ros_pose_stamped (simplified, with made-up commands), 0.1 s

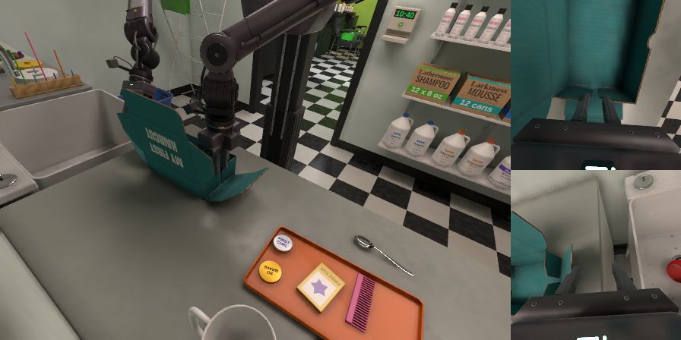R 519 -250 91, 57 18 -80, -1 -97 -23, 60. L 513 100 74, 0 0 -100, -100 0 0, 24. Base. Camera 914 422 475, -69 -37 -62, -53 84 9
right_pose: {position: {x: 0.5194, y: -0.2499, z: 0.0913}, orientation: {x: -0.948, y: 0.037, z: -0.298, w: 0.107}}
right_gripper: {position: 0.0596}
left_pose: {position: {x: 0.5127, y: 0.0996, z: 0.0738}, orientation: {x: 0.706, y: -0.708, z: 0.001, w: 0.001}}
left_gripper: {position: 0.0239}
base: {forward: 0.0000, left: 0.0000, turn_left: 0.000}

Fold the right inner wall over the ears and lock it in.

right_pose: {position: {x: 0.5221, y: -0.2219, z: 0.1116}, orientation: {x: -0.949, y: 0.036, z: -0.295, w: 0.104}}
right_gripper: {position: 0.0597}
left_pose: {position: {x: 0.5136, y: 0.1007, z: 0.0605}, orientation: {x: 0.705, y: -0.709, z: 0.000, w: 0.003}}
left_gripper: {position: 0.0266}
base: {forward: 0.0001, left: 0.0001, turn_left: 0.000}
